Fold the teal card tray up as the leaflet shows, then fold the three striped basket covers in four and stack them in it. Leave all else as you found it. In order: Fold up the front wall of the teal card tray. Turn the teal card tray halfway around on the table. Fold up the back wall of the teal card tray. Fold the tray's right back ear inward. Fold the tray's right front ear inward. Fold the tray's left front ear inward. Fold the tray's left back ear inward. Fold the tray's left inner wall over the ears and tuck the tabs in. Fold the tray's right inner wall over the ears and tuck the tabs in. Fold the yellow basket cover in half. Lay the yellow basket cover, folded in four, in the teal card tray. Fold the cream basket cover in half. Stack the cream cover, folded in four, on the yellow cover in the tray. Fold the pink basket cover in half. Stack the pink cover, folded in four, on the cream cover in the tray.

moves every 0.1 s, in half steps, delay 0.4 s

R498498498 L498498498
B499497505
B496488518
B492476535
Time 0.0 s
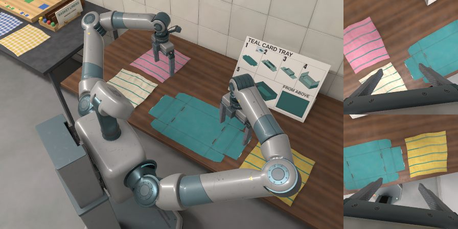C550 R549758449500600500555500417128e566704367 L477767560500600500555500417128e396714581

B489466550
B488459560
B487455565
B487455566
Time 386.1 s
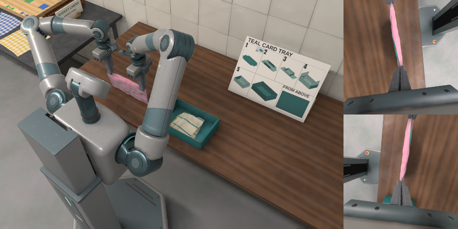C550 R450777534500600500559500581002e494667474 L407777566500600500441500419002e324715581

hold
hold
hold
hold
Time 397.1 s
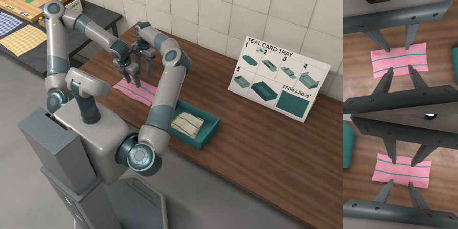C550 R447792574489598485419500559054e493715509 L436792559512598515581500441054e356698582

R496536497 L496536497
R498530498 L498532498
R500524498 L500524498
R501518496 L500518498e511508504
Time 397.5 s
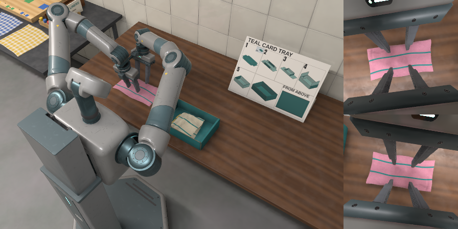C550 R445801574489598485419500559054e493719511 L434801559511598515581500441054e357703585

R501514496 L500512498
L500506498
hold
hold
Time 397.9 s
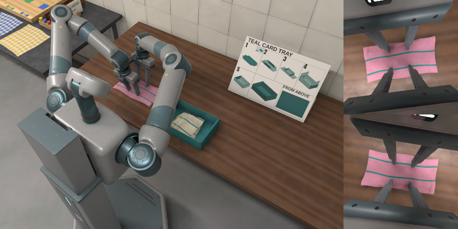C550 R445807574489598485419500559054e493722512 L434807559512598515581500441054e359706587

R500504498500500500490 L500504498500500500490
R500504498500500500490 L500504498500500500490
hold
L500504498500500500503
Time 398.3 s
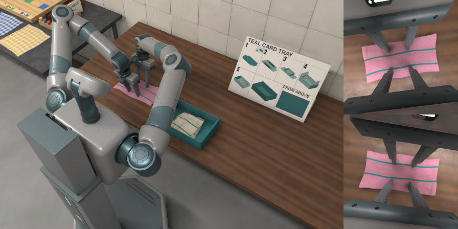C550 R445809574489598485419500559054e493723512 L434808559512598515581500441054e360706587

R498504498500500500493 L500504498500500500493
hold
hold
hold
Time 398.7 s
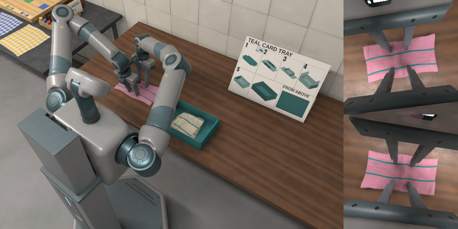C550 R445809574489598485419500559045e493723512 L434808559512598516581500441044e360706587

R501504496500500500492 L498504498500500500492
hold
R501504496500500500493 L498504498500500500493
hold
R498504498500500502492 L498504498500500500492
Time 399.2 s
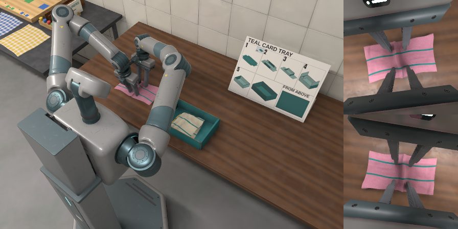C550 R445809574489598485419500559038e493723512 L434808559512598516581500441038e360706587

hold
R498504498500500500493 L498504498500500500493
hold
R501504496498500500494 L498504498500500502494
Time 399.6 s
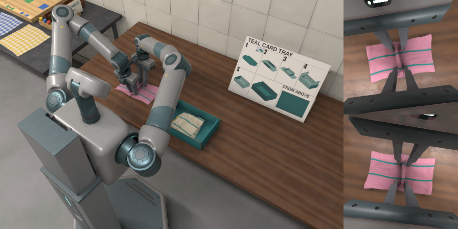C550 R445809574489598485419500559024e493723512 L434808559512598516581500441024e360706587

R501504496498500500494 L500504498500500502494
R501504496500500500495 L500504498500500502495
R501504496500500500495 L498504498500500500495
R501504496500500500495 L498504500500500500495
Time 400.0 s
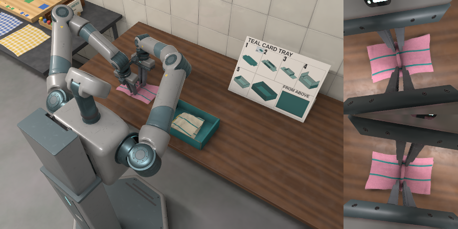C550 R445809574489598485419500559012e493723512 L434808559512598516581500441012e360706587

hold
hold
hold
hold
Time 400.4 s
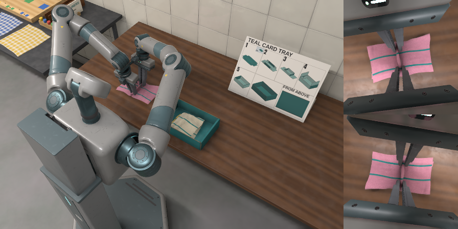C550 R444809574489598485419500559010e493723512 L434808559512598516581500441010e360706587

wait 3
R501500496 L500500498
R500496498 L498496498
R500488498 L498488498
R502478498 L497480495
R502468498 L497468493
R502462498 L496462491
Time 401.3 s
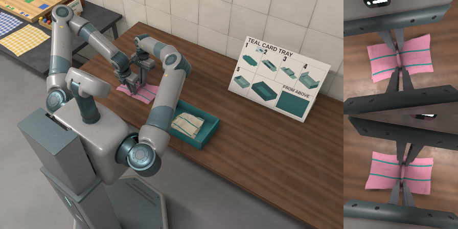C550 R444809574489598485419500559009e493723512 L434808559512598516581500441010e360706587

R502456500 L496458491
R502456500 L497458493
R504468501 L497468493
R504482501
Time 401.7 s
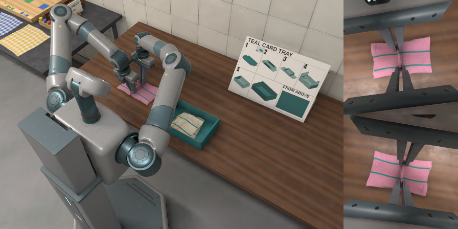C550 R445805574489598484419500559007e493722512 L433805559512598516581500441010e359705586

R504492501
hold
hold
hold
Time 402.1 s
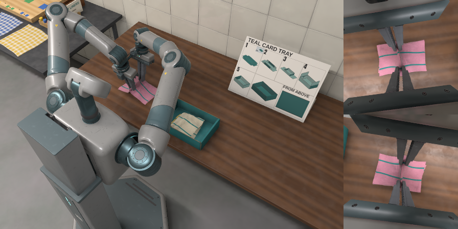C550 R444799574489598484419500559007e493718511 L433799558512598516581500441010e356701584

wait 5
R504508501 L499508496
R504518501 L501518496
R502526500 L501528496
R502528498 L500530498
R500528498 L500530498e511516508
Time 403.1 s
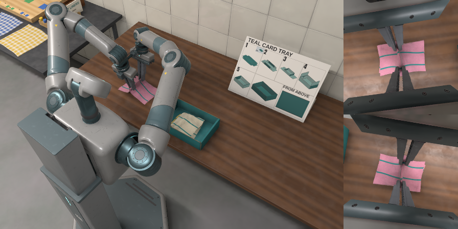C550 R444799574489598484419500559007e493718511 L433798558512598516581500441010e356701584

R500528498 L500528500
R500526498 L502526500
R500522498 L502522500
R501518496 L502518498
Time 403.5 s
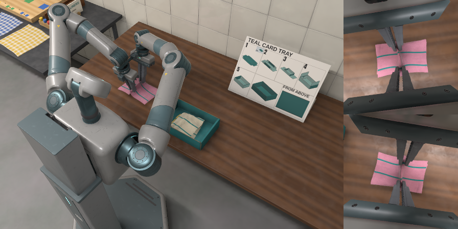C550 R445803574489598484419500559007e493720511 L433803559512598516581500441010e357703585

R501512496500500500509 L500512498500500500510
R501508496 L500506498500500500506
hold
hold
